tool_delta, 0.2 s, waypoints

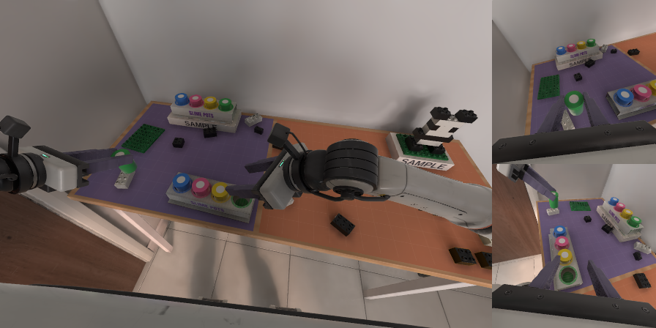R -11 387 260, -58 71 40, 57 0 82, 68. L -332 382 329, 30 62 73, 92 0 -38, 45. Base. Camera 502, 0 78 62, 100 0 0

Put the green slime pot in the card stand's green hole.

R494522479500500500500 L514546499486500511494 B500500500
